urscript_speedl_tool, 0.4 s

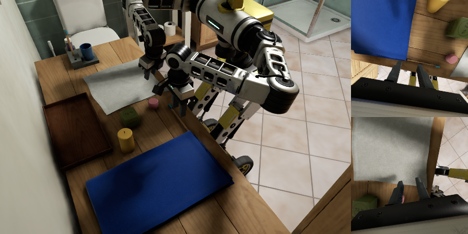R -115 691 902, -19 96 22, 65 -5 76, 32. L 6 636 637, 0 100 0, -48 0 88, 40. Base. Camera 794, -1 73 69, 100 1 0

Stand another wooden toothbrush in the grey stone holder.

speedl(in_tool([-0.264, -0.042, -0.040, -0.01, -0.62, 0.64]), a=5) # right
rq_move(180) # right
speedl(in_tool([0.000, 0.000, 0.000, 0.00, 0.00, 0.00]), a=5) # left
rq_move(161) # left
set_base([0.000, 0.000, 0.000])
